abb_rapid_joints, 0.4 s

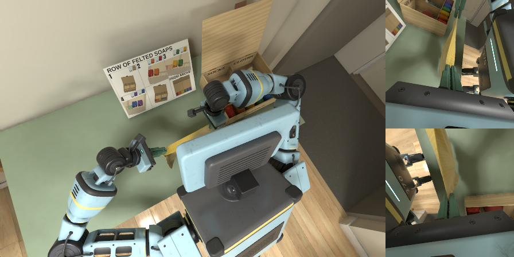R joints 153 26 -87 103 133 -100 -7, 375 -78 1096, -19 0 -98, 98 -1 -19, 2. L joints 133 67 -75 124 -40 67 154, 372 147 1091, -11 -78 -62, -99 0 17, 2. Torso joints 341. Base. Camera 222 185 1868, 21 -23 -95, -49 -87 10
T_ROB_R: MoveAbsJ [153.2,26.0,-87.4,103.4,133.0,-100.4,-7.1], vmax, fine, tool0;
T_ROB_R: g_MoveTo 2.0;
T_ROB_L: MoveAbsJ [133.5,66.5,-74.9,123.6,-39.9,66.8,153.9], vmax, fine, tool0;
T_ROB_L: g_MoveTo 1.9;
Set_torso [341.1];
Set_base [0.0,0.0,0.0];

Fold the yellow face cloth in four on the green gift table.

T_ROB_R: MoveAbsJ [152.6,26.1,-87.4,103.6,133.9,-100.6,-6.8], vmax, fine, tool0;
T_ROB_R: g_MoveTo 3.5;
T_ROB_L: MoveAbsJ [131.3,68.3,-74.6,124.4,-37.8,64.8,152.0], vmax, fine, tool0;
T_ROB_L: g_MoveTo 3.4;
